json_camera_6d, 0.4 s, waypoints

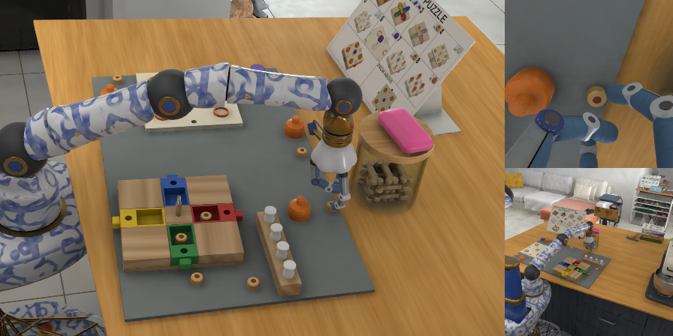R 160 57 1676, -5 77 64, 100 7 -1, 35, tips 0 20 121, 25 14 147, -25 14 147. Base. Camera 1152, 9 -76 -64
{"arm": {"position": [0.160, 0.057, 1.676], "rotation": [0.057, -0.639, 0.767, 0.997, 0.073, -0.014], "gripper": 0.035, "thumb": [0.000, 0.020, 0.121], "index": [0.025, 0.014, 0.147], "middle": [-0.025, 0.014, 0.147]}, "base": [0.000, 0.000, 0.000]}

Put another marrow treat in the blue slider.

{"arm": {"position": [0.159, 0.072, 1.688], "rotation": [0.049, -0.639, 0.768, 0.997, 0.074, -0.001], "gripper": 0.035, "thumb": [0.000, 0.020, 0.120], "index": [0.025, 0.014, 0.147], "middle": [-0.025, 0.014, 0.147]}, "base": [0.000, 0.000, 0.000]}
